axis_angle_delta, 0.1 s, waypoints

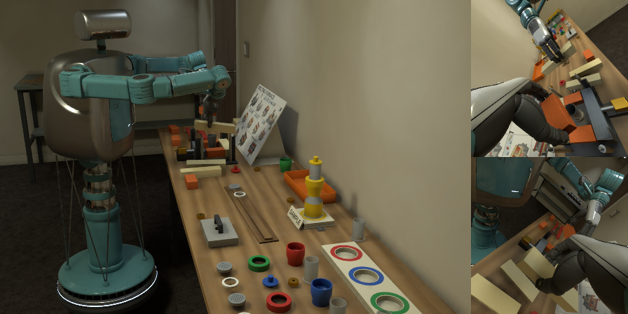R 544 -88 203, -6 -3 -100, -41 91 0, 34, tips 16 20 124, 22 69 126, 4 70 125. L 490 116 212, 0 0 -100, -75 66 1, 72, tips 15 -3 124, 21 -90 125, 4 -91 125. Base. Camera 1023 -1893 699, -19 93 -32, 98 20 -1

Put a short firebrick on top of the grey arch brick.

right position: 0.0 0.0 0.1; rotation: 0.35 -0.46 -0.81 0.6; gripper: 2.0; thumb: 0.2 2.4 -0.6; index: -0.1 -1.6 -0.5; middle: 0.0 -0.7 -0.2
left position: -1.2 -5.1 -4.7; rotation: -0.03 -0.10 -0.99 5.0; gripper: 5.8; thumb: 0.1 -2.6 -0.1; index: -0.1 1.7 -0.1; middle: 0.0 1.0 -0.1
base: 0.0 0.0 0.0
